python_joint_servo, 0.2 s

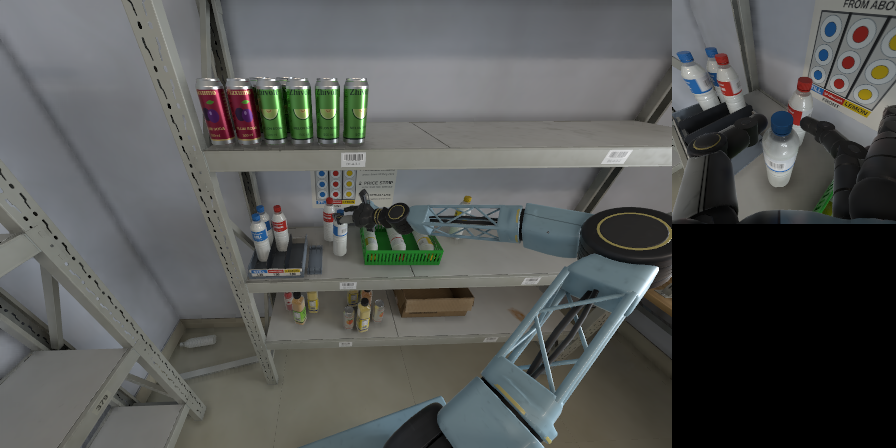R joints 78 58 83 118 -7 -3 35, 807 -66 1153, 82 48 -32, 51 -86 0, 44, tips 0 -35 175, 30 125 157, 0 32 178, -30 123 158. Torso joints 480. Base. Head -15 34. Camera 25 179 1651, 80 -22 -56, -27 -96 0
arm.servo_j([1.357, 1.007, 1.441, 2.059, -0.125, -0.057, 0.606])
arm.gripper.move(0.044)
arm.move_thumb(0.000, -0.035, 0.175)
arm.move_index(0.030, 0.125, 0.157)
arm.move_middle(0.000, 0.032, 0.178)
arm.move_ring(-0.030, 0.123, 0.158)
torso.move(0.480)
base.move(0.000, 0.000, 0.000)
head.move(-0.270, 0.595)

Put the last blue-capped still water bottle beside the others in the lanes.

arm.servo_j([1.320, 0.869, 1.390, 2.136, 0.078, -0.273, 0.576])
arm.move_thumb(0.000, -0.035, 0.176)
arm.move_index(0.030, 0.124, 0.157)
arm.move_middle(0.000, 0.033, 0.178)
arm.move_ring(-0.030, 0.124, 0.158)
torso.move(0.481)
